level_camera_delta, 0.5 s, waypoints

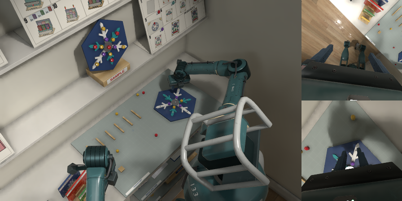R 132 1291 1158, -7 96 28, 97 1 24, 32. L -155 966 423, 0 100 0, 27 0 96, 110. Base. Camera 1354, -1 77 64, 100 1 0

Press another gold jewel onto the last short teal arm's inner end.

R499508604510467504501 L500500500 B500500500
